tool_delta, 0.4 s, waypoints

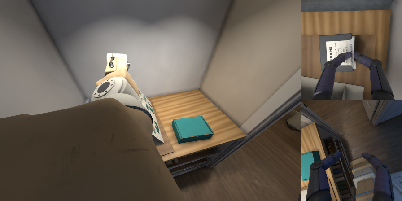R 391 373 -15, 41 91 11, -11 17 -98, 54, tips 0 -36 146, 0 34 146. L -323 576 595, -32 92 -21, -35 9 93, 0, tips 0 9 144, 0 -6 145. Base. Head 72 41. Camera 689, 0 66 75, 100 0 0

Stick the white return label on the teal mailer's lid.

R500500500t500500500i500500500 L502498494t500497499i500503499 B500500500
